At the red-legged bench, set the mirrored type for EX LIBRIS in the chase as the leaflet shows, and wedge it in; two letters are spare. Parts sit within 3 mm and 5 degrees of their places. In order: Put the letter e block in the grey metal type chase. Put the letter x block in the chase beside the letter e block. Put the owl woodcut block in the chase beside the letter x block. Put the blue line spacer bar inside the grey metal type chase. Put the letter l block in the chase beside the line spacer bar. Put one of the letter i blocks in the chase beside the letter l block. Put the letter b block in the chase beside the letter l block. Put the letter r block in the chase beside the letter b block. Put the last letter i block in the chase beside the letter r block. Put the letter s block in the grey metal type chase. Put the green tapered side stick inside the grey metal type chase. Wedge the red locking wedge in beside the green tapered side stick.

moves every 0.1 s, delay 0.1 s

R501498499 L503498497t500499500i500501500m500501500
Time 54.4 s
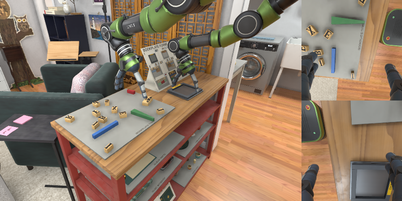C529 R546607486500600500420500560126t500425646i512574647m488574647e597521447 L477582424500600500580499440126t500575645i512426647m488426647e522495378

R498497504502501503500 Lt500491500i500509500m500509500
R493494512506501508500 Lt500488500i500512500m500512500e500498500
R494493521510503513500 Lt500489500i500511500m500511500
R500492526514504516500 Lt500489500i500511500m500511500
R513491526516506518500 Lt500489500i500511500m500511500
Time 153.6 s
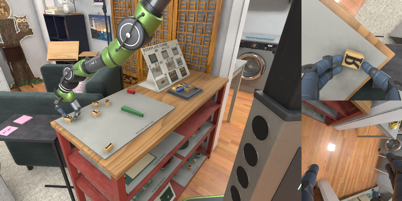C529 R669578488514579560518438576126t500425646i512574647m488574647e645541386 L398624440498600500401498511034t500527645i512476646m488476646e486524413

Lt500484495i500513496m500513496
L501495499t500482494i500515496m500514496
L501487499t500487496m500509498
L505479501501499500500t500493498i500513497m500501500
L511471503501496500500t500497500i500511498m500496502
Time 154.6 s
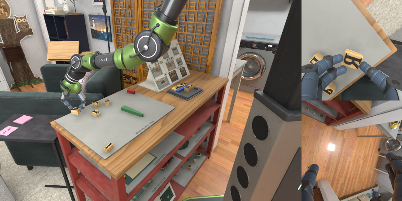C529 R669578488514579560518438576126t500425646i512574647m488574647e645541386 L408614445498600504400498493028t500524645i512476647m488483645e502533410

L573498532506460499500t500499500
L575499533506458498500t500498500
L577499534506458497500
L577499534507458496500t500498500
L578499535507458496500t500499500i500503499m500499500
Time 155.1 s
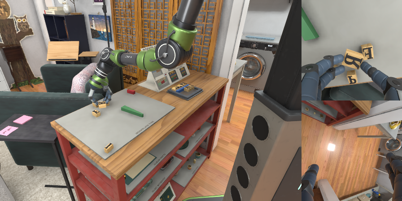C529 R669578488514579560518438576126t500425646i512574647m488574647e645541386 L437614459495599511420502441030t500525645i512476647m488480646e519539410

L578500535508457495500
L578500535510457494500i500502499
L579500535511457493500
L579500535511457492500t500499500i500502500
L579500535511458491500
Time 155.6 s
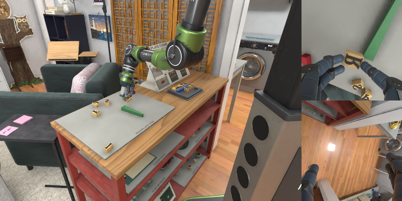C529 R669578488514579560518438577126t500425646i512574647m488574647e645541386 L468614474490598520468516407031t500526646i512476646m488479646e528540410

L579500534510459490500
L579501534508460488500
L579500534505462487500m500499500
L579500534502464487500
L580499534499466487500
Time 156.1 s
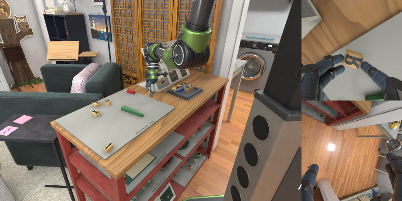C529 R669578488514579560518438576126t500425646i512574647m488574647e645541386 L499614489488596526526529408031t500526646i512476647m488479646e533541411

L580499534496468487500
L580499534493470487500
L579499533490472487500
L578499532488473488500
L572499529488476490500
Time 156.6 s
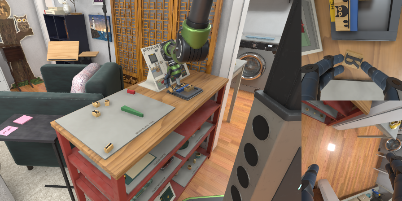C529 R669578488514579560518438576126t500425646i512574647m488574647e645541386 L531614503493599515568516428031t500526646i512476647m488478646e535538423

L562500524488480492500
L546503518491486494500
L529507511495491496500
L515508506498495498500
L506506502
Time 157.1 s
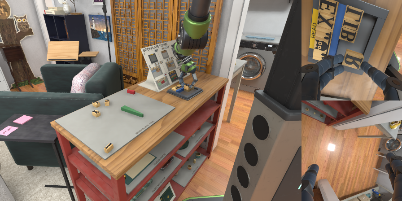C529 R669578488514579560518438577126t500425646i512574647m488574647e645541386 L554615512500600499585500447031t500526646i512476647m488478646e539530440

hold
hold
hold
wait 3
L499500499
hold
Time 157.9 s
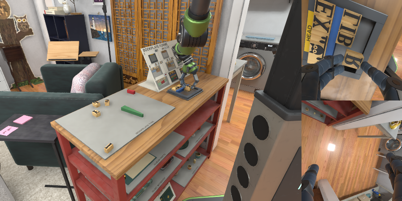C529 R669578488514579560518438577126t500425646i512574647m488574647e645541386 L556617513501600499586499449031t500526646i512476647m488478646e540529442

hold
hold
L498499499500499500500
L497500498500498499500
L497504499
L498509499
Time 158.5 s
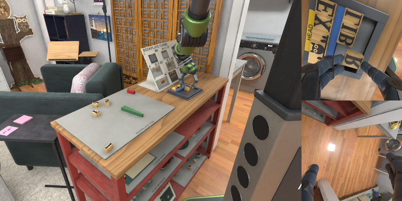C529 R669578488514579560518438577126t500425646i512574647m488574647e645541386 L555617513501600499587498450031t500526646i512476647m488478646e539529442

L500513500
L501514500
L502512501
L503508502t500499500i500501500
L502505501t500499500
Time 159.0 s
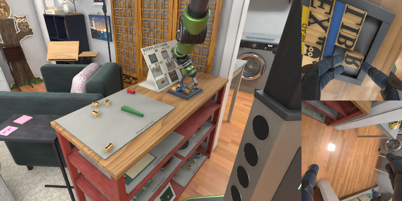C529 R669578488514579560518438577126t500425646i512574647m488574647e645541386 L555623513502600499587498450031t500526646i512476647m488478646e539527446

Lt500501500i500499500m500499500
Lt500502500i500498500m500497500
L500500499t500504500i500496500m500496500
Lt500505500i500495500m500495500
Lm500495500
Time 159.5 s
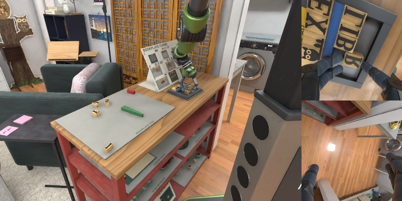C529 R669578488514579560518438576126t500425646i512574647m488574647e645541386 L556624514502600499587498450037t500529646i512474647m488476646e539526448

Lt500501499
Li500499499m500497500
L500499498502499503500
L500498496506496507500
L499497494510496511500
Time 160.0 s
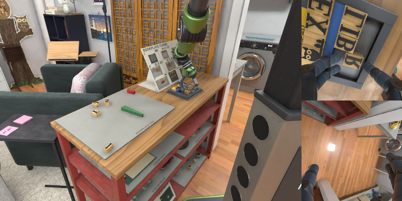C529 R669578488514579560518438577126t500425646i512574647m488574647e645541386 L556624514500600500587500451043t500530645i512471646m488471646e539526448

L498495496512497513500
L497495499512498513500
L495496503511499511500
L493497507508500509500
L491498509505500505500
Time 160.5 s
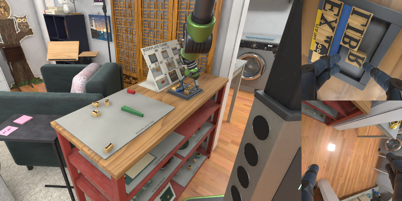C529 R669578488514579560518438576126t500425646i512574647m488574647e645541386 L554622514483598514587521456043t500530645i512470646m488470646e542534434

L491499509
L492499508
L494499506
hold
hold
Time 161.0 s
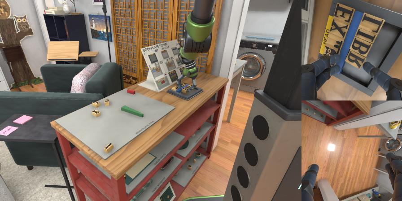C529 R669578488514579560518438577126t500425646i512574647m488574647e645541386 L551622518480597517586525456043t500530645i512470646m488470646e542533435

hold
L501499497
L502498496
L502492496
L500485496t500502500i500498500m500497500
L495480491500502500500
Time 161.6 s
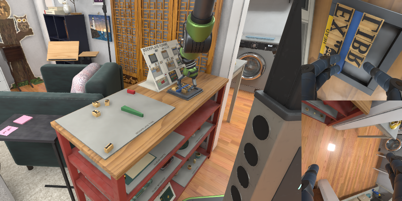C529 R669578488514579560518438577126t500425646i512574647m488574647e645541386 L551622517480597517586525456043t500531645i512470646m488470646e542534434

L487479483500506500500i500498500m500498500
L475485467500511500500
L464491453501516500500
L456497441501520500500
L452499436501522501500
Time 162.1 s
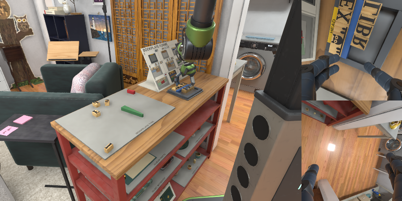C529 R669578488514579560518438577126t500425646i512574647m488574647e645541386 L545615509482596520581525448047t500533645i512468646m488468646e540538422

L450500434501523502500
L450500433501523503500
L450501433501523504500
L451501433500523504500
L451500433499522504500
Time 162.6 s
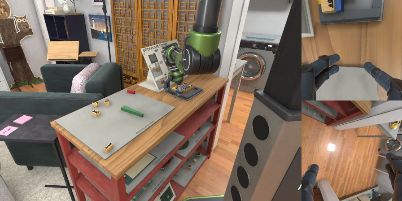C529 R669578488514579560518438576126t500425646i512574647m488574647e645541386 L525615482488596527560528426047t500533645i512468646m488468646e539542397

L450500433497522504500
L450500433496521504500
L450500434495520503500
L450500434493519503500
L450500434492519503500
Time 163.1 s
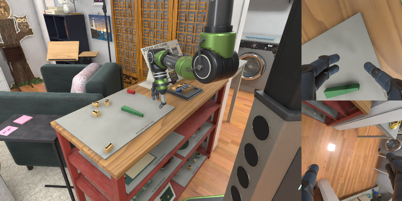C529 R669578488514579560518438576126t500425646i512574647m488574647e645541386 L505615456493596527534528410047t500533645i512468646m488468646e546542383

L450501434491519502500
L449501434490518502500
L449501434489518501500
L450500434489518501500
L450500434489518501500
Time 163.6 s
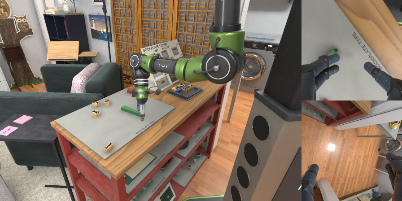C529 R669578488514579560518438576126t500425646i512574647m488574647e645541386 L485615429497598518509519402047t500533645i512468646m488468646e552541384

L450500434489518502500
L451500436490517502500
L453500439490517502500
L459500446492515501500
L465500454493513501500
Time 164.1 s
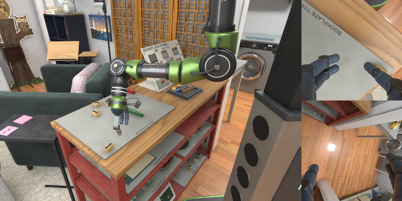C529 R669578488514579560518438576126t500425646i512574647m488574647e645541386 L466615403500600506484506401047t500533645i512468646m488468646e549542391

L473500465495510501500
L480500474496507501500
L488500484497504501500
hold
hold
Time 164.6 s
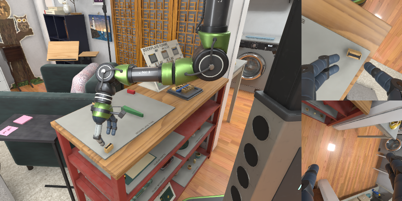C529 R669578488514579560518438576126t500425646i512574647m488574647e645541386 L455615389500600500471500404047t500533645i512468646m488468646e544542393

hold
hold
L501505500
L501511499500499500500
L501516499
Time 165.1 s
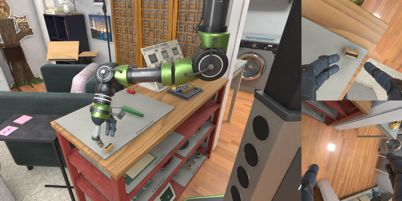C529 R669578488514579560518438576126t500425646i512574647m488574647e645541386 L455616388499600499470498404047t500533645i512468646m488468646e544542393

L500518499
L500517500
L500515500t500496500i500504500m500504500
L500511500i500505500
L501507499t500496500m500504500
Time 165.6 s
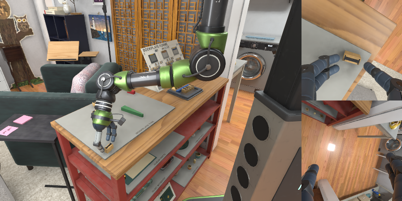C529 R669578488514579560518438576126t500425646i512574647m488574647e645541386 L455623388499600499471498404044t500531645i512470646m488470646e542542394

L501503499t500496500i500504500m500504500
Lt500496500i500504500m500504500
Lt500496500m500504500
Lt500495499i500504499m500504499
Lt500487496i500510497m500510497
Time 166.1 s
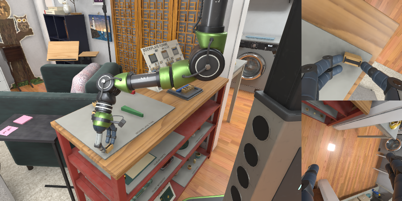C529 R669578488514579560518438576126t500425646i512574647m488574647e645541386 L455624388499600499471498404033t500525645i512475646m488475646e541542394

Lt500482493i500515495m500514496
L500496499t500486495i500514496m500509497
L500489499t500490497i500514497m500504499
L502481502500499501500t500494499i500513497m500499501
L506473506501497501500t500497500i500512498m500497502
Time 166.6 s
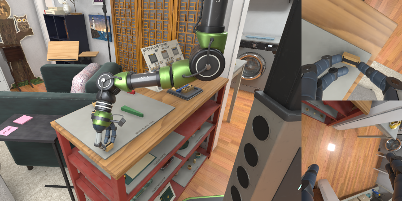C529 R669578488514579560518438576126t500425646i512574647m488574647e645541386 L455622388499600499471498404022t500520643i512473647m488487643e542542394

L514474517502494501500t500499500i500510498m500495502
L525480532504489501500t500499501i500508499m500495502
L536489547506484501500t500500501i500506498m500495501
L543494556508481501500t500500501i500505499m500496501
L547498562509480501500i500504499m500496501
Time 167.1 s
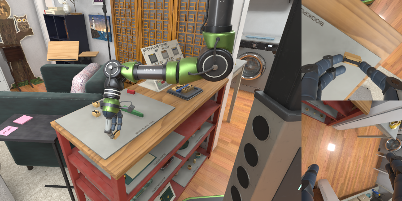C529 R669578488514579560518438576126t500425646i512574647m488574647e645541386 L463614400497600503484502401028t500524646i512476647m488481645e548542392

L548499564510480501500t500499499i500503499
L549500564510480500500t500499499
L550500564511480500500i500502499m500498500
L551500563512480499500m500499500
L552500563512479499500t500496499i500504499m500501500
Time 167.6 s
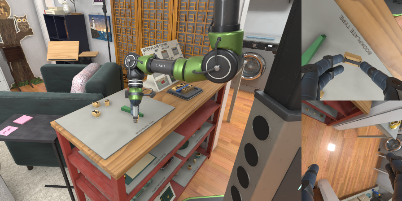C529 R669578488514579560518438576126t500425646i512574647m488574647e645541386 L482614426492599514512515402031t500525645i512476646m488477646e552541385

L553500562512479498500t500493498i500507499m500504499
L554500561511478497500t500492498i500508499m500505499
L555500560509477496500i500508498
L555500560507476495500t500495499i500508498m500502500
L556500560504476493500t500498499i500507498m500499500
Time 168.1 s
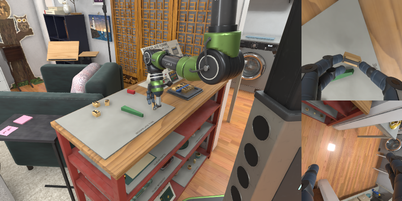C529 R669578488514579560518438576126t500425646i512574647m488574647e645541386 L503614452487596524541528413027t500522645i512475647m488481645e548541381

L556500561501477492500t500499500i500505499m500498501
L556500561497478490500t500499500m500497501
L555499562494479489500t500499500i500504499m500497501
L555499563492480489500t500499500
L554498563490482490500t500499500i500503499
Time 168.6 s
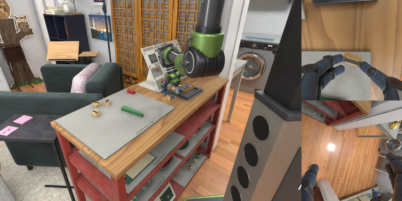C529 R669578488514579560518438576126t500425646i512574647m488574647e645541386 L525614477490598518569520430030t500524645i512475647m488479646e539543394

L553498562489484490500m500499500
L552498560490486491500t500499500m500499500
L547499554491488493500
L540500546492490495500
L529503534494493496500
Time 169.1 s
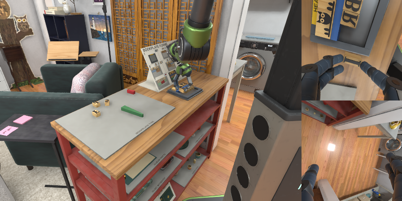C529 R669578488514579560518438577126t500425646i512574647m488574647e645541386 L545615501498600502583503445031t500525646i512476647m488478646e537538423

L518507521
L509508510
L504506503500499499500
hold
L500501499501499500500
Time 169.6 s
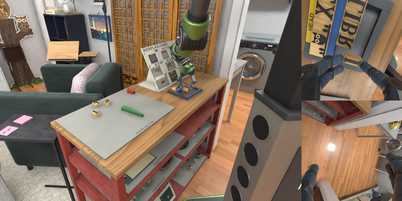C529 R669578488514579560518438576126t500425646i512574647m488574647e645541386 L551617509501600498586498449031t500525646i512476647m488478646e538532437

hold
hold
L500504499
L500510499
L500514500
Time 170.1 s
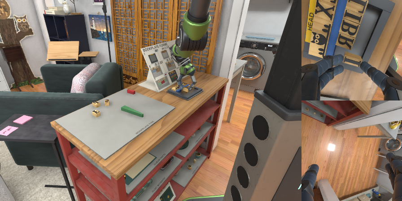C529 R669578488514579560518438576126t500425646i512574647m488574647e645541386 L551618509501600499586499450031t500525646i512476647m488478646e538532437

L500514501
L502511502
L503508502i500502500
L503505501t500499500i500501500
L502502501t500501500i500499500m500499500
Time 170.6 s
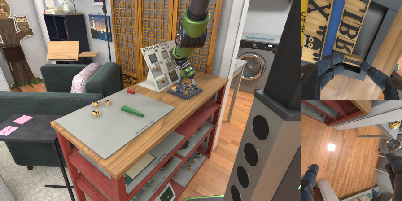C529 R669578488514579560518438577126t500425646i512574647m488574647e645541386 L552623510501600499586499450031t500525646i512476647m488478646e538530441

Lt500503500i500498500m500497500
Lt500504500i500496500m500496500
L500500499t500505500i500495500m500495500
Li500497500m500495500
hold
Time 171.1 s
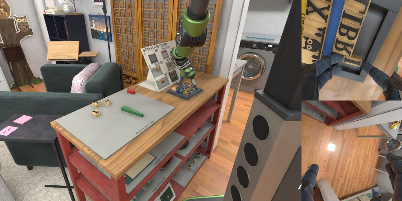C529 R669578488514579560518438576126t500425646i512574647m488574647e645541386 L552624510501600499586499450040t500530646i512471647m488473647e538529442

hold
L499498497504497504500
L499497495508494508500
L498496495511494511500
L498495497512496512500
